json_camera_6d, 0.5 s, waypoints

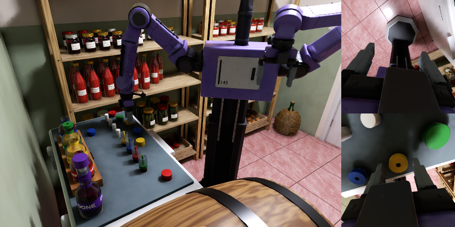R -231 26 1252, 0 88 47, -36 -44 82, 58. L 375 -115 819, 0 88 47, -98 -8 16, 94. Base. Camera 1522, 0 -88 -47
{"right": {"position": [-0.231, 0.026, 1.252], "rotation": [-0.932, 0.171, -0.319, -0.362, -0.437, 0.824], "gripper": 0.058}, "left": {"position": [0.375, -0.115, 0.819], "rotation": [-0.183, 0.461, -0.868, -0.983, -0.085, 0.162], "gripper": 0.094}, "base": [0.000, 0.000, 0.000]}

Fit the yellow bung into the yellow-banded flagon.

{"right": {"position": [-0.232, 0.050, 1.265], "rotation": [-0.932, 0.170, -0.319, -0.361, -0.436, 0.824], "gripper": 0.050}, "left": {"position": [0.374, -0.115, 0.819], "rotation": [-0.182, 0.461, -0.868, -0.983, -0.085, 0.161], "gripper": 0.094}, "base": [0.000, 0.000, 0.000]}
